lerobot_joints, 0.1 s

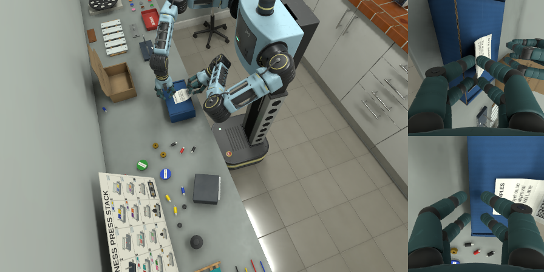R joints 96 13 -115 80 97 -67 -117, 504 -31 977, 4 0 -100, -100 -4 -4, 18, tips 19 -20 133, 19 14 131, -19 15 131, -19 -15 132. L joints 63 8 -110 118 10 -106 -68, 371 -31 969, 77 0 -64, 64 0 77, 0, tips 18 7 131, 19 -8 131, -19 -11 131, -19 8 132. Torso joints 806. Base. Camera 487 708 1883, -11 -44 -89, -96 27 -2
{"right_j1.pos": 95.5, "right_j2.pos": 13.1, "right_j3.pos": -114.9, "right_j4.pos": 80.3, "right_j5.pos": 97.5, "right_j6.pos": -66.7, "right_j7.pos": -117.0, "right_grip.pos": 16, "right_thumb_x.pos": 18.5, "right_thumb_y.pos": -19.9, "right_thumb_z.pos": 132.6, "right_index_x.pos": 18.6, "right_index_y.pos": 14.2, "right_index_z.pos": 131.3, "right_middle_x.pos": -18.6, "right_middle_y.pos": 14.7, "right_middle_z.pos": 131.2, "right_ring_x.pos": -18.6, "right_ring_y.pos": -15.4, "right_ring_z.pos": 131.7, "left_j1.pos": 63.0, "left_j2.pos": 8.3, "left_j3.pos": -109.7, "left_j4.pos": 118.0, "left_j5.pos": 9.6, "left_j6.pos": -105.6, "left_j7.pos": -67.7, "left_grip.pos": 0, "left_thumb_x.pos": 18.5, "left_thumb_y.pos": 7.3, "left_thumb_z.pos": 131.5, "left_index_x.pos": 18.6, "left_index_y.pos": -8.0, "left_index_z.pos": 131.1, "left_middle_x.pos": -18.6, "left_middle_y.pos": -11.0, "left_middle_z.pos": 130.9, "left_ring_x.pos": -18.6, "left_ring_y.pos": 8.5, "left_ring_z.pos": 131.5, "t1.pos": 806.1, "forward.pos": 0.0, "left.pos": 0.0, "turn_left.pos": 0.0}

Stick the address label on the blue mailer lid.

{"right_j1.pos": 96.7, "right_j2.pos": 12.7, "right_j3.pos": -114.6, "right_j4.pos": 78.9, "right_j5.pos": 99.1, "right_j6.pos": -67.7, "right_j7.pos": -118.6, "right_grip.pos": 12, "right_thumb_x.pos": 18.5, "right_thumb_y.pos": -15.4, "right_thumb_z.pos": 131.8, "right_index_x.pos": 18.6, "right_index_y.pos": 14.1, "right_index_z.pos": 131.5, "right_middle_x.pos": -18.6, "right_middle_y.pos": 14.2, "right_middle_z.pos": 131.1, "right_ring_x.pos": -18.6, "right_ring_y.pos": -14.3, "right_ring_z.pos": 131.6, "left_j1.pos": 62.8, "left_j2.pos": 7.7, "left_j3.pos": -110.2, "left_j4.pos": 117.4, "left_j5.pos": 8.8, "left_j6.pos": -106.3, "left_j7.pos": -67.2, "left_grip.pos": 0, "left_thumb_x.pos": 18.4, "left_thumb_y.pos": 4.3, "left_thumb_z.pos": 129.5, "left_index_x.pos": 18.6, "left_index_y.pos": -4.0, "left_index_z.pos": 129.1, "left_middle_x.pos": -18.6, "left_middle_y.pos": -6.0, "left_middle_z.pos": 128.9, "left_ring_x.pos": -18.6, "left_ring_y.pos": 4.5, "left_ring_z.pos": 129.5, "t1.pos": 807.6, "forward.pos": 0.0, "left.pos": -0.1, "turn_left.pos": 0.0}
